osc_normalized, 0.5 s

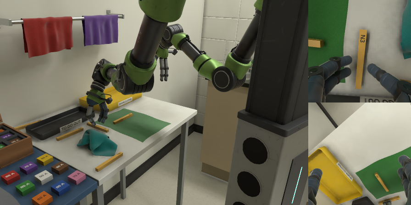R 642 -184 202, 16 6 -98, -97 20 -15, 126, tips 0 -75 146, 12 74 147, -12 74 147. L 606 178 37, 0 0 -100, -32 95 0, 26, tips 0 22 146, 12 -21 147, -12 -21 147. Base. Camera -380 614 549, 74 -56 -37, -60 -80 2

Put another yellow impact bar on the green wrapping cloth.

[0.000, 0.000, 0.000, 0.000, 0.000, 0.000, -1.00, 0.000, 0.000, 0.000, 0.000, 0.000, 0.000, 0.000, 0.000, 0.000, 0.000, -0.005, -0.103, 0.000, 0.000, 0.000, 0.58, 0.000, 0.000, 0.000, 0.000, 0.000, 0.000, 0.000, 0.000, 0.000, 0.000, 0.000, 0.000]
